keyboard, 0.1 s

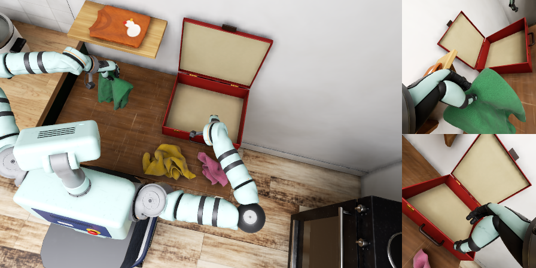R 162 993 440, 0 100 -1, 23 1 97, 52, tips 12 7 105, 18 72 105, 3 72 105. L -240 923 612, 3 100 5, -77 5 -63, 1, tips 14 -35 103, 19 -49 106, 4 -48 105. Base. Camera 2036, 11 92 38, 99 -12 0

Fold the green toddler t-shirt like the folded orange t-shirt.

L> d5 r2 q2 x1
